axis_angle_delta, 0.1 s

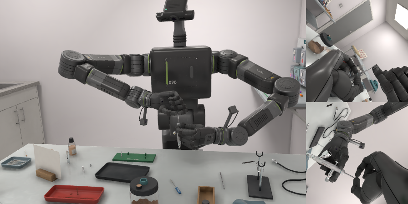R 443 -30 225, 94 34 -9, -34 94 4, 0, tips 18 37 106, 19 53 107, 6 43 70, -10 41 62, -22 40 56. L 439 -43 176, -38 -91 17, -92 38 -3, 0, tips 18 -35 106, 19 -55 108, 7 -45 62, -11 -43 55, -23 -42 51. Base. Camera 1377 -72 502, -97 -5 -24, -4 100 -4

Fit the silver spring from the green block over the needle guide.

right position: -1.1 -0.4 0.1; rotation: 0.03 -0.97 -0.25 0.1; gripper: 0.8; thumb: 0.0 -0.8 0.1; index: -0.1 0.9 0.0; middle: 0.0 0.0 0.2; ring: 0.0 0.0 0.2; little: 0.0 0.0 0.2
left position: 0.0 0.0 0.0; rotation: 0.96 -0.11 0.24 0.1; thumb: 0.2 -2.0 -1.1; index: 0.5 2.0 -1.8; middle: 0.0 0.0 -0.1; ring: 0.0 0.0 0.0; little: 0.1 0.0 -0.1
